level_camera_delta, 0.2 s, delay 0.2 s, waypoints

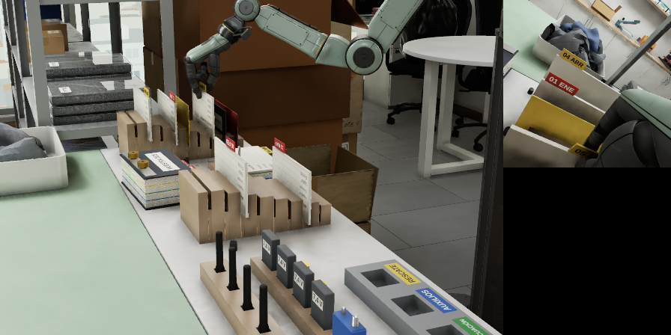R -140 415 1957, -3 100 0, -99 -3 -11, 0, tips 19 48 148, 22 65 150, 8 54 76, -13 51 68. Base. Camera 583, 0 31 95, 100 1 0

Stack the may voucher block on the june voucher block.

R502437491500500500501t506536481i508464479m500500500r500500500 B500500500
